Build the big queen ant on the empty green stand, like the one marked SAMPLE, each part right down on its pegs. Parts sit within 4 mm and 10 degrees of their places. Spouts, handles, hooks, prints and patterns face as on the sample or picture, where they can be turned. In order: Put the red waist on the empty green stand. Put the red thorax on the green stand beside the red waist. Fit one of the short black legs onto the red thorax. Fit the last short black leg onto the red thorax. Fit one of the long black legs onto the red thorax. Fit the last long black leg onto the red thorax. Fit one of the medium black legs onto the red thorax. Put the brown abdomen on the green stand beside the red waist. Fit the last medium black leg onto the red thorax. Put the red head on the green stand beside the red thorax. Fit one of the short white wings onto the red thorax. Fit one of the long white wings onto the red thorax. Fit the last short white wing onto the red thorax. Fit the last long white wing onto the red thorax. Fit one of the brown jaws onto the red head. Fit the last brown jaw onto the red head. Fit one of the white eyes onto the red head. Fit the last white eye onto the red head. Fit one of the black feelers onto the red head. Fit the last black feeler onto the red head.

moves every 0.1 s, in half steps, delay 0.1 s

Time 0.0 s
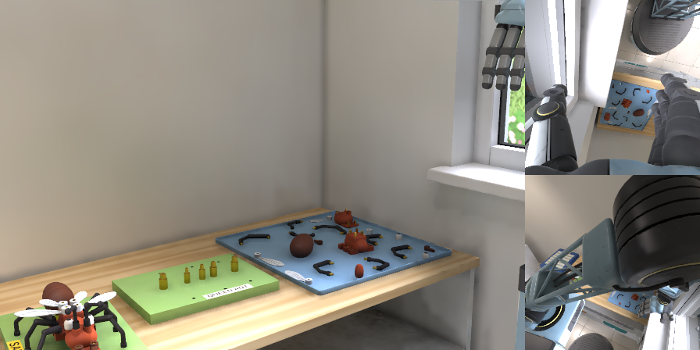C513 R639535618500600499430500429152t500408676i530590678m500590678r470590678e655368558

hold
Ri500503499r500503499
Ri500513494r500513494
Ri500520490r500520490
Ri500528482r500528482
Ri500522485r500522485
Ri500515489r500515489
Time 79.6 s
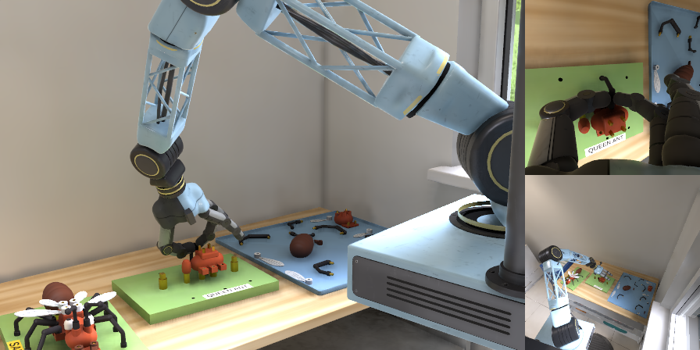C513 R462626611520588544584462538003t500485658i530595676m500511660r470594676e485482510

R500512500
R499514498503500500500
R500516500
hold
hold
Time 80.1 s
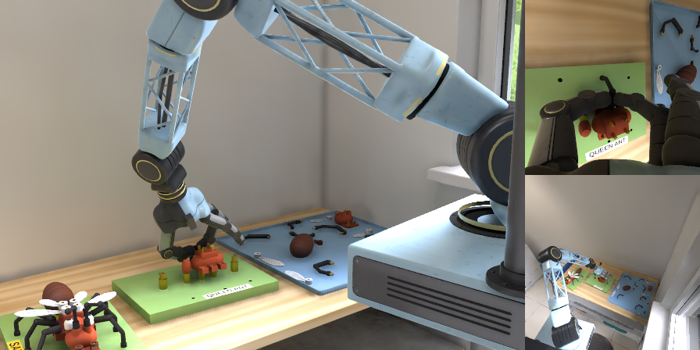C513 R462628611519587545584462538003t500486657i530595676m500512660r470594676e484483509

R501506502t500505497m500489495
R500502500t500502499m500495498
Rt500499500m500499500
R500498500m500501500
R499488496t500499500
R498478494t500498500m500501500
R498470494t500497500i500504498m500503500r500504498
R500470497t500496500i500516491m500505500r500516492
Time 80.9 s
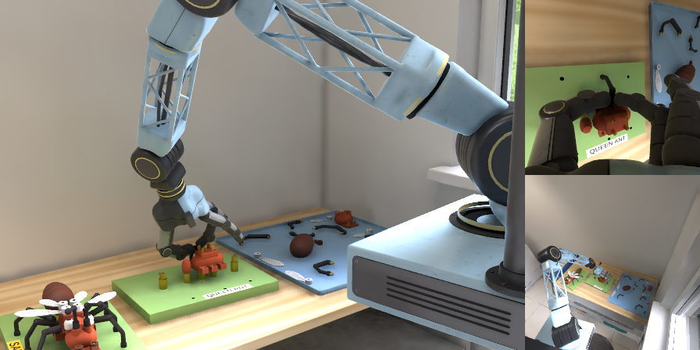C513 R461626610519587545584462538005t500485657i530595676m500513660r470594676e485482507

R500482500t500497501i500520488r500520489
R500492500i500519488r500519488
Ri500514490r500514490
Rt500499500i500510492r500511491
R500496500t500498500i500507494m500501500r500507494
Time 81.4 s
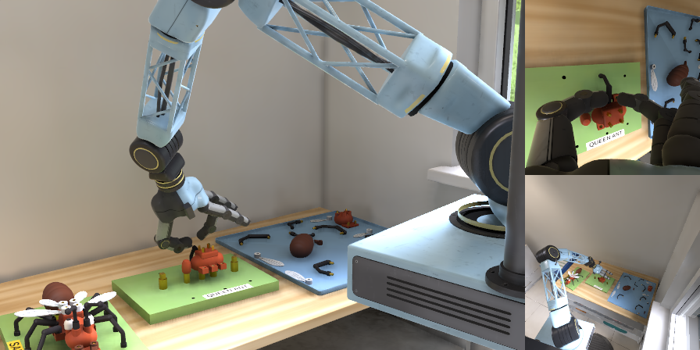C513 R461622609519587545584462538014t500481658i530617663m500518660r470617664e486479506

R505478504500498500500i500505496r500504496
R514458509497494500500m500501500
R546458528492484496500e550446543
R576474548488472491500e563442575
R595496561484464489500e564450592
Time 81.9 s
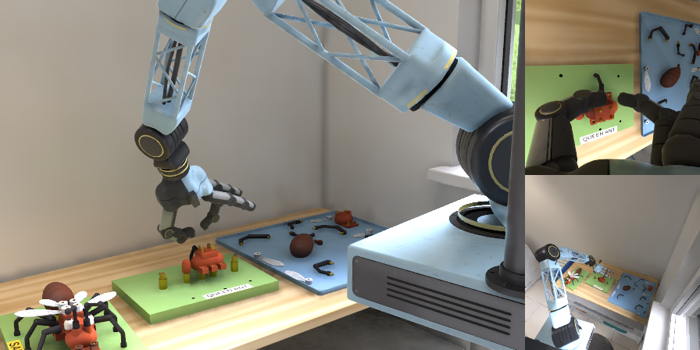C513 R465615611518588544582462543016t500479658i530625657m500519660r470624657e492473509

R598508561486462491500e555466586
R597516560486462491500e546480578
R598518557487462492500e546486575
R596516558487462492500e551488579
R593516558488464494500e558488584
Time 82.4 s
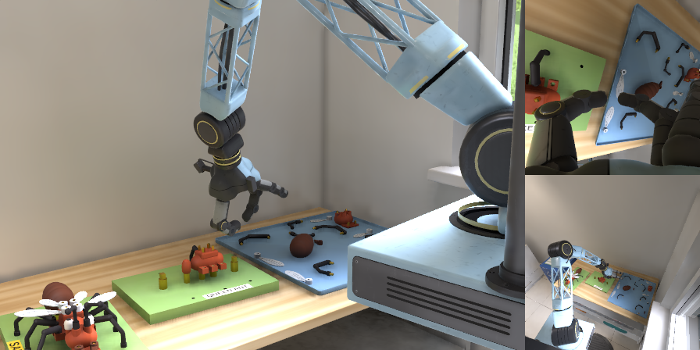C513 R489617626512592538559462571016t500479658i530625657m500519660r470624657e505465530

R592518556488464494500e562490586
R589518556491464494500e566492585
R587516553491464494500e571496582
R584514552491464494500e576498578
R584514552492466496500e577500577
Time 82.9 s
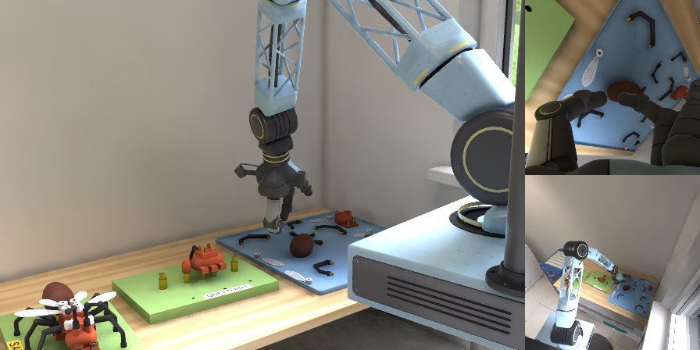C513 R512622640506594533531467589016t500479658i530625657m500519660r470624657e521463551

R584516552492466496500e581502575
R586516551492464499500e581506572
R588516554492462499500e584512569
R592516556493460498500e586514568
R597518560493460498500e585520567
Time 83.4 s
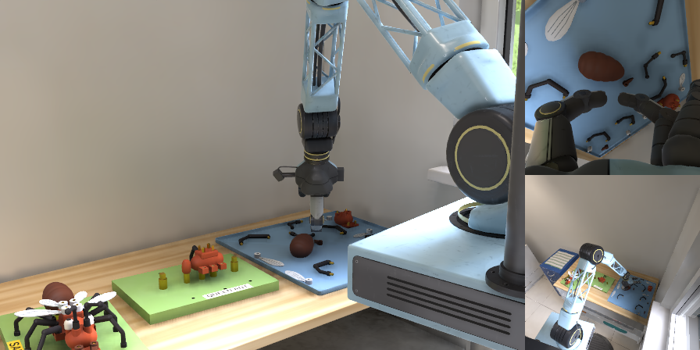C513 R534626653500596527501473596016t500479658i530625657m500519660r470624657e541464569

R593518558494460499500e578524561
R590518557494462499500e580528557
R591520555494462499500e589530556
R583518551496466501500e590528550
R568516541498472501500
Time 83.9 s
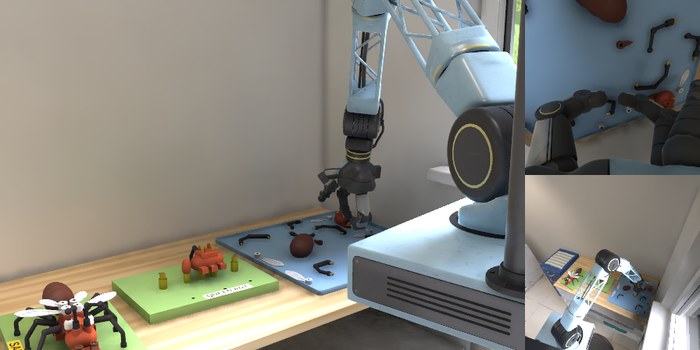C513 R557630668494598520467479592016t500479658i530625657m500519660r470624657e562471584

R548516531500480500500
R532518519500486500500
R520516513500492500500
R509514506
R503512500500498500500
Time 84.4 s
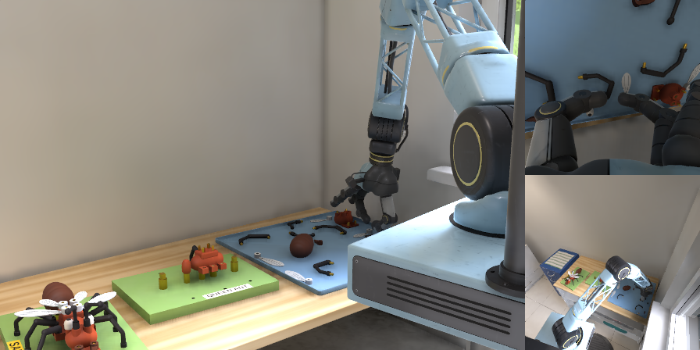C513 R570635675490598517451480585016t500479658i530625657m500519660r470624657e575476591

hold
hold
hold
hold
hold
R506512498
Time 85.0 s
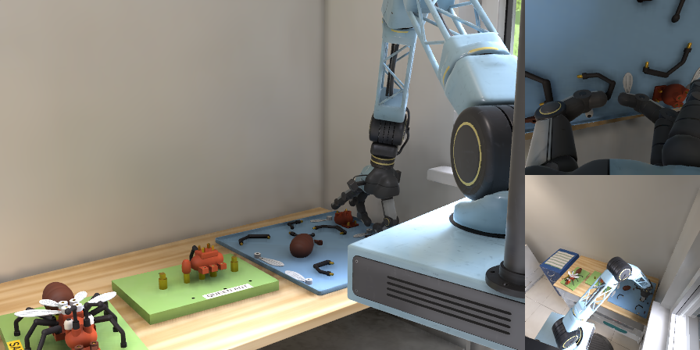C513 R570636675490598517451480585016t500479658i530625657m500519660r470624657e576477592

R510522497
R510530497
R505528496
R501520494
R501508494
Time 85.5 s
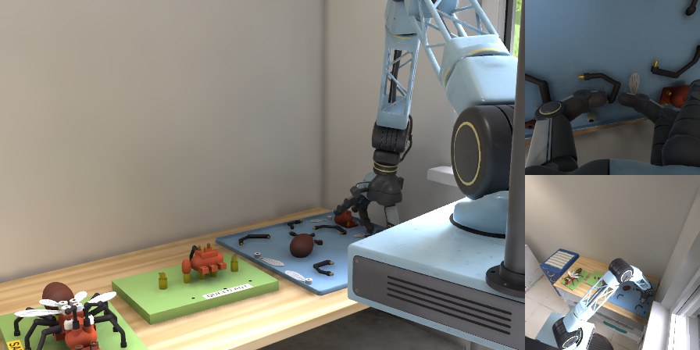C513 R572642674490598517451481585016t500479658i530625657m500519660r470624657e578480594

R501500492500502500500
R500500490
R499500486
R500500480
R500500477t500499501
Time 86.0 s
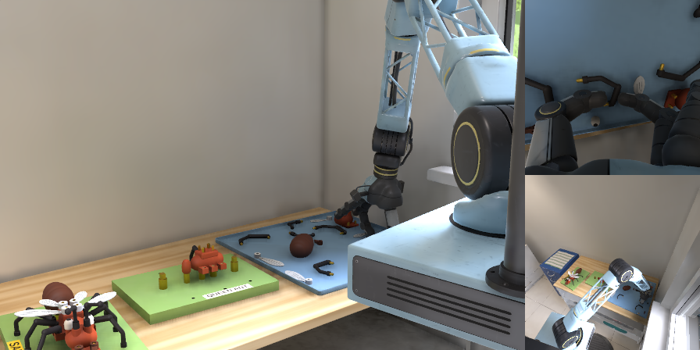C513 R572643672490598517451481585016t500479657i530625657m500519660r470624657e578480594

R502500479
R500500480
R500500480
R499496488
R499492498
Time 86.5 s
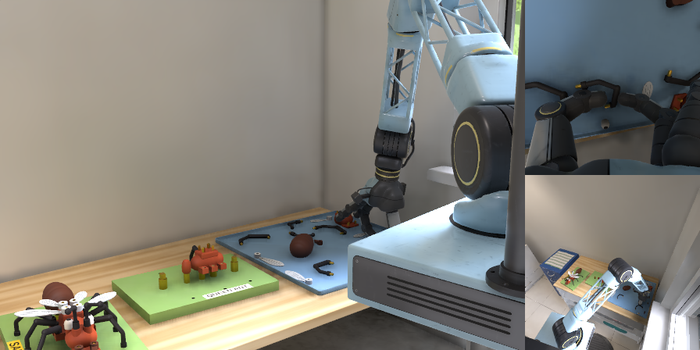C513 R572643667490598517451481585016t500479658i530625657m500519660r470624657e579477592

R496484505497510500500
R494478505496524498500
R488484507493544498500
R484494509493556498500
R489502508495540496500
